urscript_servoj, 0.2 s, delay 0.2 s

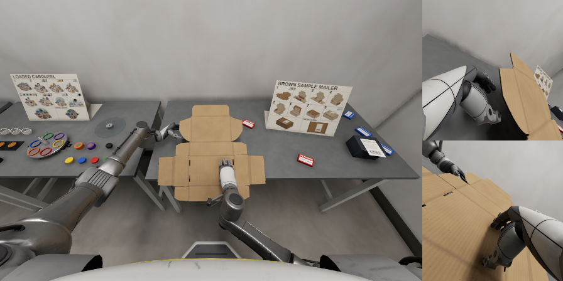R joints -3 16 -53 102 -55 -54 75, 491 -57 29, 49 1 -87, 87 2 49, 74, tips 12 8 134, 25 98 136, 7 100 135, -11 101 131. L joints 35 27 -21 54 116 -48 -9, 729 145 76, -10 -95 -29, -99 10 0, 52, tips 13 -17 134, 25 -84 135, 6 -87 135, -11 -87 131. Torso joints 827. Base. Head 0 50. Camera 130 1 722, 64 0 -77, 0 -100 0
servoj([-0.0522, 0.2819, -0.9201, 1.7858, -0.9631, -0.9409, 1.3122]) # right
rq_move(72) # right
set_thumb([0.012, 0.008, 0.134]) # right
set_index([0.025, 0.098, 0.136]) # right
set_middle([0.007, 0.100, 0.135]) # right
set_ring([-0.011, 0.101, 0.131]) # right
servoj([0.6110, 0.4659, -0.3697, 0.9426, 2.0175, -0.8367, -0.1584]) # left
rq_move(126) # left
set_thumb([0.013, -0.017, 0.134]) # left
set_index([0.025, -0.084, 0.135]) # left
set_middle([0.006, -0.087, 0.135]) # left
set_ring([-0.011, -0.087, 0.131]) # left
set_torso([0.827])
set_base([0.000, 0.000, 0.0000])
set_head([0.0004, 0.8717])

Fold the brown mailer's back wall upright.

servoj([-0.0136, 0.2667, -0.9112, 1.8166, -0.7725, -1.0266, 1.1710]) # right
rq_move(57) # right
set_thumb([0.011, 0.004, 0.134]) # right
set_index([0.025, 0.099, 0.135]) # right
set_middle([0.007, 0.102, 0.135]) # right
servoj([0.6700, 0.4931, -0.4834, 1.0381, 2.0119, -0.8702, -0.0682]) # left
rq_move(125) # left
set_thumb([0.013, -0.016, 0.134]) # left
set_index([0.025, -0.085, 0.135]) # left
set_middle([0.006, -0.085, 0.135]) # left
set_base([0.000, 0.000, 0.0003])
